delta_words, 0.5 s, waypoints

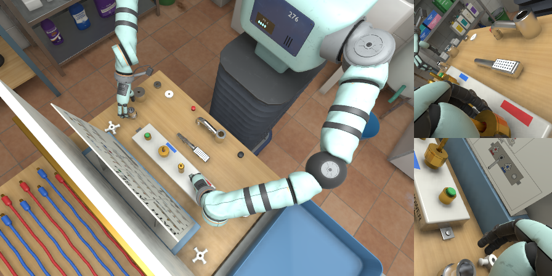R -225 811 446, 0 100 0, -27 0 -96, 59, tips 12 3 104, 20 75 105, 6 75 105. L 44 825 156, 0 100 0, 51 0 -86, 28, tips 21 -18 104, 21 -60 105, 3 -59 105. Base. Camera 881, 8 92 38, 100 -9 0

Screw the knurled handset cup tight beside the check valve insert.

R down 36 away 1 close 17t500509500i500490500m500491500 L left 1 up 1 near 1 cw 1 open 5t500503500i500497500m499498500 B500500500
